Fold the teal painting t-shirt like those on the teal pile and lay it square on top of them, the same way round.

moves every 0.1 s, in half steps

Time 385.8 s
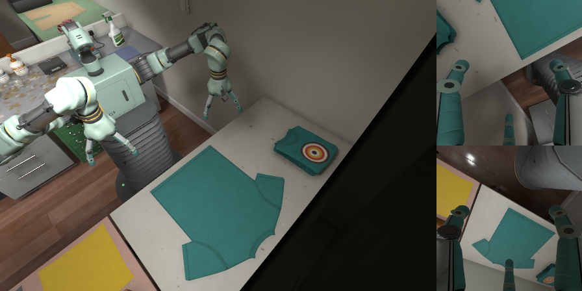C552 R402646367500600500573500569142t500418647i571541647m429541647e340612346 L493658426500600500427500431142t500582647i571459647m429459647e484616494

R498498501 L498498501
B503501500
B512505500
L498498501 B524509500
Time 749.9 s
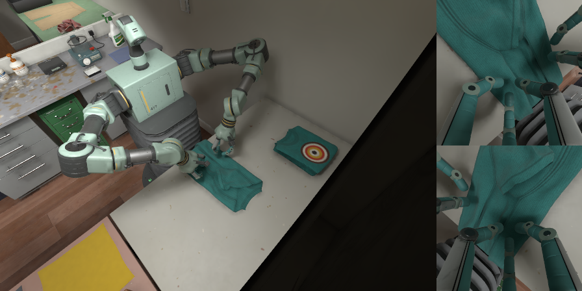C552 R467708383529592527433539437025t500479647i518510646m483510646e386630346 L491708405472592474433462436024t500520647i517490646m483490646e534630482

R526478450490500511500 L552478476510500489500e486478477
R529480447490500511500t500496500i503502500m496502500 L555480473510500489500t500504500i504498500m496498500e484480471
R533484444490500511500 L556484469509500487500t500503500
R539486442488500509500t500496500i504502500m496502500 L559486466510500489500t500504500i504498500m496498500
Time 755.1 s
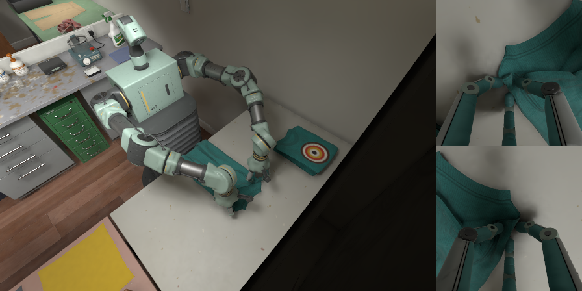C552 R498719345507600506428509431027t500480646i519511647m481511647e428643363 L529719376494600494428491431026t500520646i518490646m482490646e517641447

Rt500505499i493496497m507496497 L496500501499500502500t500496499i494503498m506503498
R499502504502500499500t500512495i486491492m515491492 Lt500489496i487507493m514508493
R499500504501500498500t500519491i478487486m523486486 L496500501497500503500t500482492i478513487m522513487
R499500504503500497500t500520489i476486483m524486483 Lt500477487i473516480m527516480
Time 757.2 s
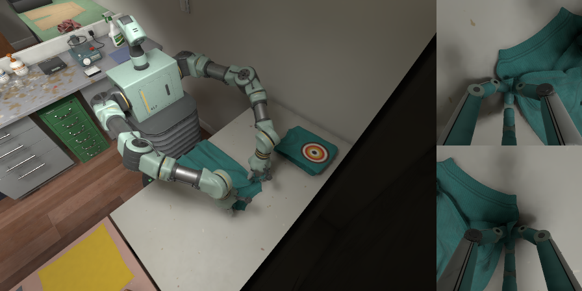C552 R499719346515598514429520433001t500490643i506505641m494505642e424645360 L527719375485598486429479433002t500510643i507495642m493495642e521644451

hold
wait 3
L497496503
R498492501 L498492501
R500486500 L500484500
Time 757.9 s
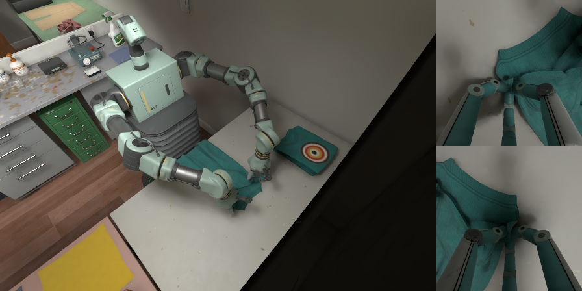C552 R499719346515598514429520433001t500490643i506505641m494505642e424645360 L527719375485598486429479433002t500510643i507495642m493495642e521644451

R503478497 L503478497
R503474497 L503472497
R503472495 L503472497
R501476496 L503476497
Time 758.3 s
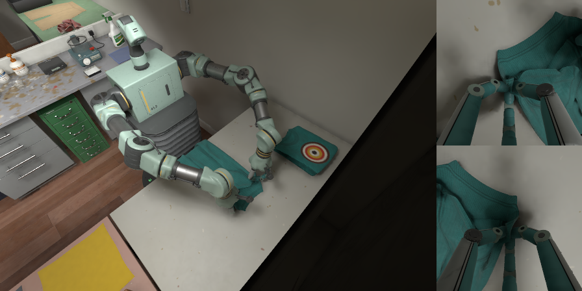C552 R500716345515598514429520433001t500490643i506505641m494505642e426643361 L528716374485598486429479433002t500510643i507495642m493495642e520642450

R499484498 L501484498
R498490501
hold
hold
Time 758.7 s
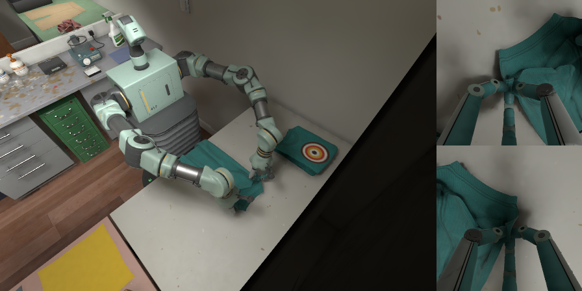C552 R500714345515598514429520433001t500490643i506505641m494505642e426643361 L529714373485598486429479433002t500510643i507495642m493495642e520642449

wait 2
R500496500499500496500 L501496502499500498500
R501496498497500495500 L501494498497500495500
R505494497494500491500 L505492495494500491500
R507492494492500492500 L506492492491500490500
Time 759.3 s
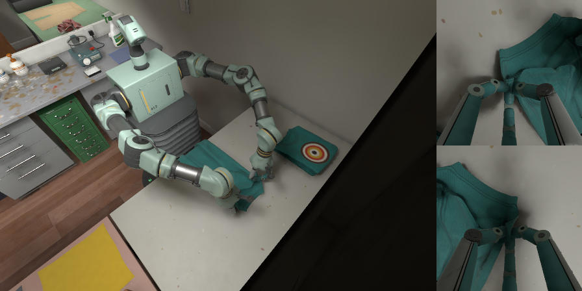C552 R501714344517598512430521432001t500490643i506505641m494505642e425642361 L529714373487598484429480433002t500510643i507495642m493495642e520641450

R508492492489500490500 L508492492489500490500
R508492490489500488500 L510492489489500490500
R508492490489500488500 L510492489489500488500
R510492489488500487500 L511492487489500488500
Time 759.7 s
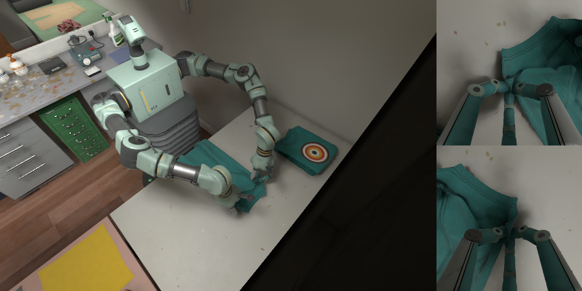C552 R503713342523597506431521431001t500490643i506505641m494505641e423641359 L531713370493597478427480434002t500510643i507495642m493495642e521640451

R510492489489500488500 L511492487486500487500
R510492489489500488500e498494501 L511490487487500489500
R508490492489500488500e498494499 L510490489487500489500
R507490494489500490500 L508490492489500490500
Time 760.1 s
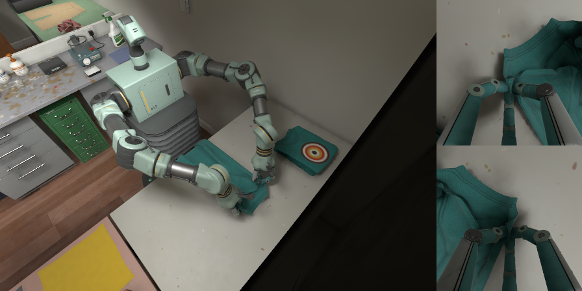C552 R505712339530596500432521429001t500490643i506505641m494505641e421639358 L534712368499596471426480436002t500510643i507495642m493495642e522639453

R505492495491502490500 L506494492492500492500
R505494495492500494500 L505494495494500493500
R501496496495500495500 L503496495495500495500
hold
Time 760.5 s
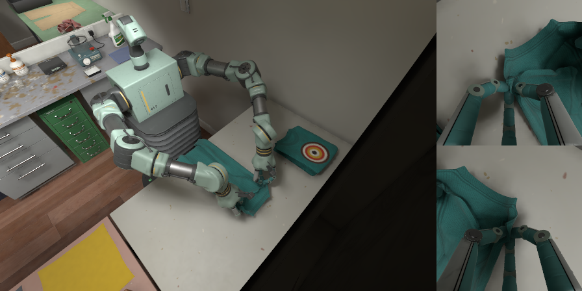C552 R507711338534594495433521429001t500490643i506505641m494505641e420638358 L535711366503594467425480437002t500510643i507495642m493495642e522638454

L499498502
hold
hold
hold
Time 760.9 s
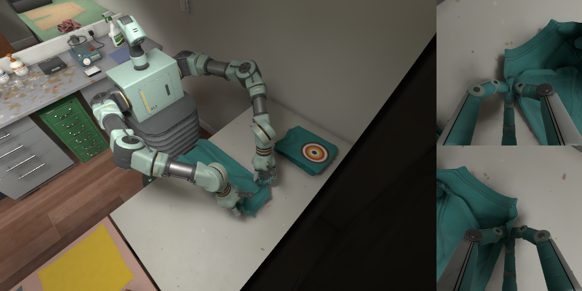C552 R507711338534594495433521428001t500490643i506505641m494505641e420638358 L535711366504594466425480437002t500510643i507495642m493495642e522638454

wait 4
R500496500498500499500 L500496500499500498500
R503496497497500497500 L503496497497500497500
R507496494495500495500 L504494493495500495500
R508496492492500494500 L506494492492500494500
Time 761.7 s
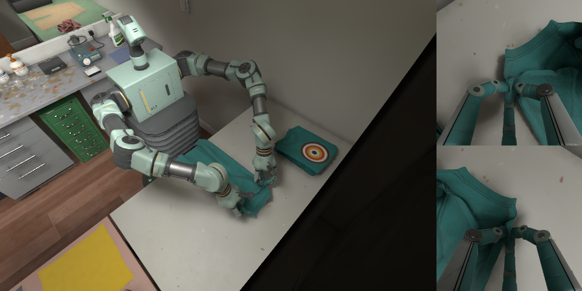C552 R508711337536593493434520428001t500490643i506505641m494505641e420638358 L536711365505593465425481437002t500510643i507495642m493495642e522638454

R508496492492500492500 L508496490492500492500
R508494492492500492500 L510496489492500492500
R508494490492502492500 L510494489492500492500
R508494490492500492500 L508494490492500492500
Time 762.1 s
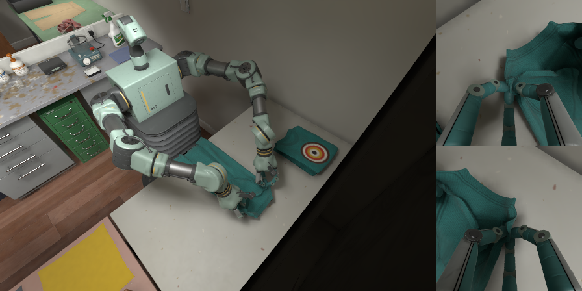C552 R510710335540591489434520427001t500490643i506505641m494505641e419638357 L538711363509591460424481438002t500510643i507495642m493495642e523638454

R508496492492500494500 L506496492492500494500
R507496494494500493500 L505496495494500493500
L503496497
hold
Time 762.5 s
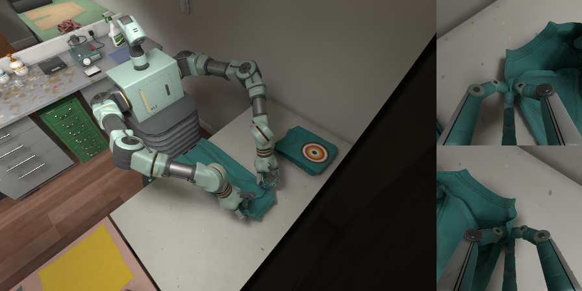C552 R511710334543589486435520427001t500490643i506505641m494505641e419638357 L539710361512590458423482439002t500510643i507495642m493495642e523638454

hold
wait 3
R493490506498500499500 L494492508498500499500e498492499
R488484511497500497500 L488486511495502497500e502486508
R481478515495500495500 L484478517493502496500
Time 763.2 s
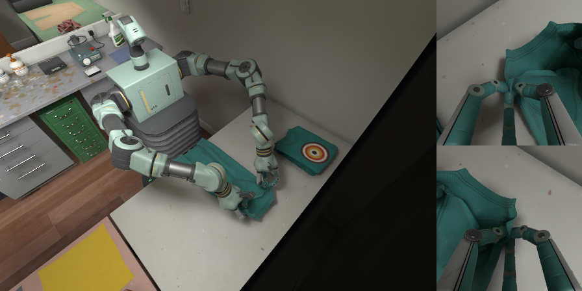C552 R511710334543589485435520427001t500490643i506505641m494505641e418637357 L539710362513589457423482439002t500510643i507495642m493495642e523637455

R478474520494498493500 L478474520493502496500
R475472523496498493500 L478472525493500496500
R476470525496498491500 L476470525493500496500
R472468526496500491500 L474468527491502496500
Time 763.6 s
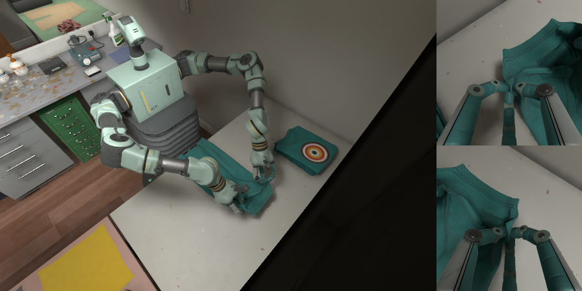C552 R507705337547586483436520426001t500490643i506505641m494505641e412632355 L536706365515587453422481440002t500510643i507495642m493495642e524631460

R470466529494498491500 L470464529490502494500
R466462530493498489500 L469462533490502494500
R465460532491498490500 L465458534490502492500
R464456534491498488500 L464456536488502493500
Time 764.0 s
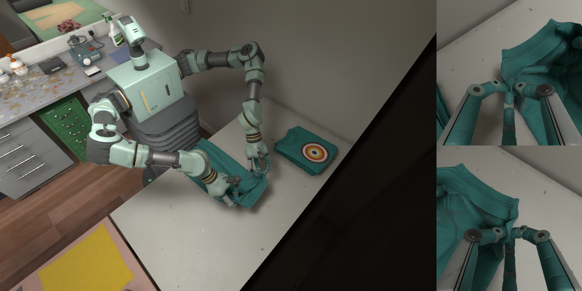C552 R502700342553583480438521424001t500490643i506505641m494505641e405625354 L531700370517583448421480442002t500510643i507495642m493495642e526624466

R462454537491498488500e454476491 L460454537485502491500
R460454537491498488500 L461454539487502491500
R459452540491498488500 L459452540487502491500
R457452542491498488500 L457452542488502493500
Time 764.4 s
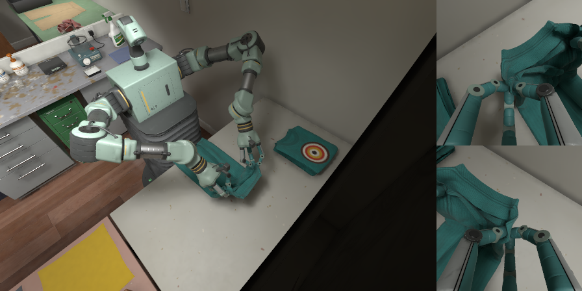C552 R496692348559577476441521422001t500489643i506505641m494505641e396620353 L525692375521578441419480445002t500510643i507495642m493495642e526617474

R455454543491498488500 L455454543488502493500i474516477
R455456543493498487500 L456456545488502493500
R457458542493498489500 L457458542488502493500
R459462540493498489500 L459460542490502492500
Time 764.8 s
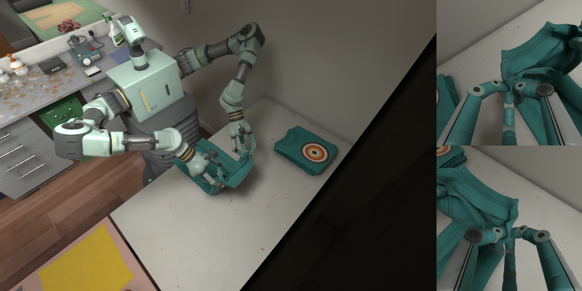C552 R489684354564572473443521421001t500489643i506505641m494505641e388616352 L517684383524572435418479447002t500510643i507495642m493496642e527613481

R461464539494498491500 L461464539490502494500e496478526
R462468537494498491500 L463468539492502494500
R464470536494498493500 L464470536493502496500
R465474534494498493500 L465474534493502496500
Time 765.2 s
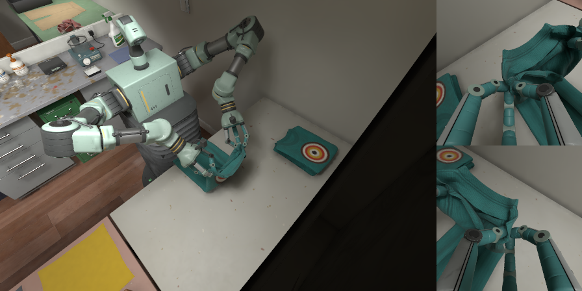C552 R483679361568567471445521419001t500489643i506505641m494505641e382613352 L511679389525568431416480449002t500510643i507495642m493496642e526609486

R469476531497498495500 L468476529493502496500
R472478526497498495500e481488505 L472478528
R475480523 L475480523495502497500
R484486517497500497500 L484486517
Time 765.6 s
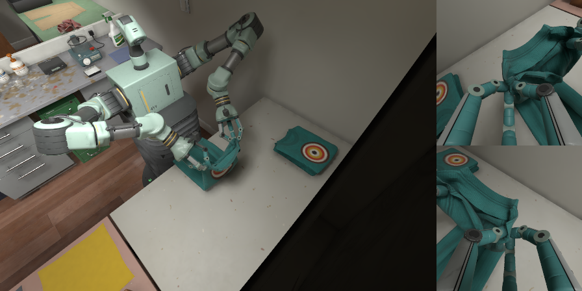C552 R478675365571564470447521418001t500489643i506505641m494505641e378611353 L506675393526565428415480451002t500510643i507495642m493496642e525607489

R490492511
hold
hold
hold
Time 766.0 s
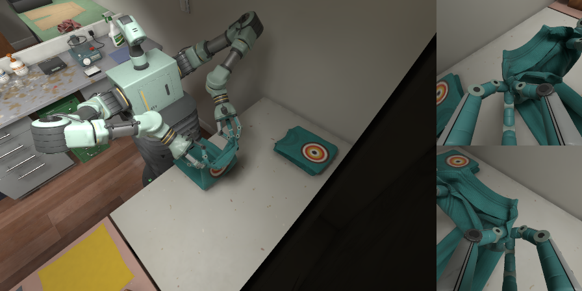C552 R477674366571563470447521418001t500489643i506505641m494505641e377610353 L505674394526564428415479451002t500510643i507495642m493496642e525607490

hold
hold
R501496502
hold
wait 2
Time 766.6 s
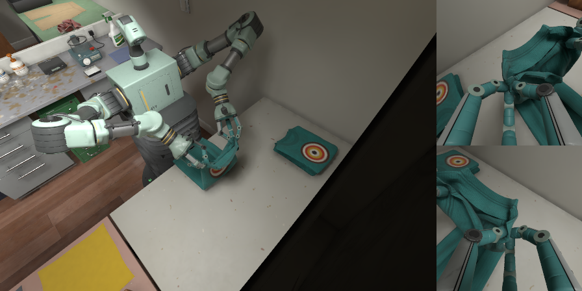C552 R477674366571563470447521418001t500489643i506505641m494505641e378610353 L505674394526564428415479451002t500510643i507495642m493496642e525607490

hold
L498496501
R502498499 L500496500 B499500500
R503498497 L503496497 B497500500
R505498495 L505498497 B496500500
R505496495 L505498495 B495500500
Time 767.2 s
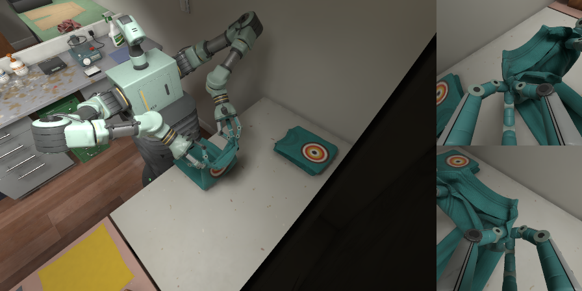C552 R477674366571563470447521418001t500489643i506505641m494505641e377611354 L505674394526564428415479451002t500510643i507495642m493496642e525607490

R506496492 L506498492 B494500500
R510498491 L510498489 B493500500
R512498489 L512496489 B492500500
R513496488 L513496488 B491499500
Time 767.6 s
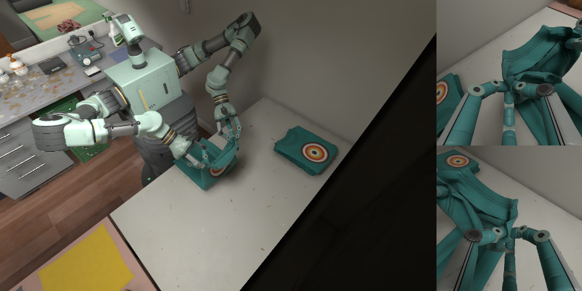C552 R477675366571563470447521418001t500489643i506505641m494505641e376611356 L505674394526564428415479451002t500510643i507495642m493496642e523608492

R515496486 L515498486 B490499500
R514496484 L516498483499500498500 B489500500
R518498481 L518498481 B488500500
R520498480 L520498480e499502488 B487500500
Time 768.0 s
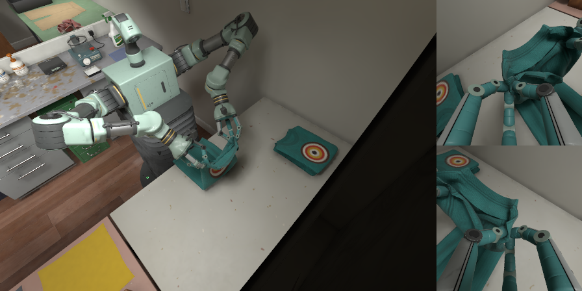C552 R477674366571563470447521418001t500489643i506505641m494505641e374612358 L505674394526564428415480451002t500510643i507495642m493496642e521609494

R522496480 L522496480 B486499500
R521496476 L521496478 B485500500
R522496475 L523496477 B485499500
R524496475e519504501 L522498475 B484500500
